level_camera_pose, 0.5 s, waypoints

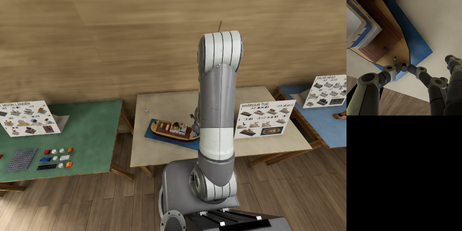R 186 832 411, 5 100 4, 86 -6 50, 13, tips 0 -19 176, 30 101 173, 0 17 178, -30 101 174. Base. Camera 926, 0 82 57, 100 0 0
R546708353505600504586494550013t500500500i500500500m500500500r500500500 B500500500

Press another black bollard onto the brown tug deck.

R546708353505600504586494550017t500498500i500503499m500502500r500502499
